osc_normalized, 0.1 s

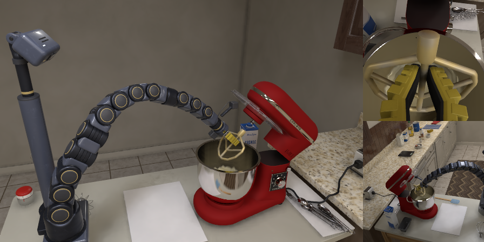R 593 158 304, 70 -1 -71, 0 -100 0, 4. Camera 141 -683 811, 26 87 -42, 96 -28 0

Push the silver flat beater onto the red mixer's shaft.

[0.000, 0.000, 0.000, 0.000, 0.000, 0.000, 1.00]
